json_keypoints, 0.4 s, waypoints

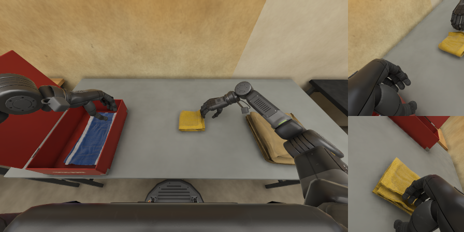R 489 -205 54, 0 12 -99, 0 99 12, 42, tips 15 18 124, 21 75 125, 4 75 125, -12 76 121, -28 78 109. L 363 257 243, 1 -19 -98, -91 41 -9, 32, tips 15 -23 124, 21 -70 126, 4 -70 125, -13 -70 122, -28 -72 110. Base. Head 0 52. Camera 78 0 600, 60 0 -80, 0 -100 0
{"right": {"points": [488.8, -219.0, 173.0, 489.0, -235.9, 50.2, 489.1, -174.1, 57.5], "thumb": [15.2, 18.0, 124.2], "index": [20.8, 75.2, 125.2], "middle": [3.8, 75.2, 125.3], "ring": [-12.3, 75.7, 121.2], "little": [-27.6, 77.9, 109.0]}, "left": {"points": [362.3, 280.2, 360.4, 339.5, 267.5, 240.4, 386.7, 246.3, 245.0], "thumb": [15.0, -23.2, 124.2], "index": [21.0, -70.2, 125.5], "middle": [3.8, -70.2, 125.1], "ring": [-12.6, -70.3, 122.0], "little": [-27.6, -72.2, 109.5]}, "base": [0.0, 0.0, 0.000], "head": [0.001, 0.900]}

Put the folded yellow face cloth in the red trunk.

{"right": {"points": [488.5, -196.3, 207.7, 488.7, -222.0, 86.4, 488.7, -159.9, 89.2], "thumb": [15.2, 18.1, 124.2], "index": [21.1, 75.9, 125.4], "middle": [3.8, 75.1, 125.3], "ring": [-12.3, 75.7, 121.1], "little": [-27.5, 77.9, 109.0]}, "left": {"points": [362.2, 280.5, 360.4, 339.3, 267.6, 240.5, 386.7, 246.4, 245.0], "thumb": [15.1, -22.6, 124.3], "index": [21.0, -70.1, 125.5], "middle": [3.8, -70.1, 125.1], "ring": [-12.6, -70.4, 121.9], "little": [-27.8, -72.2, 109.3]}, "base": [0.1, 0.0, 0.000], "head": [0.001, 0.898]}
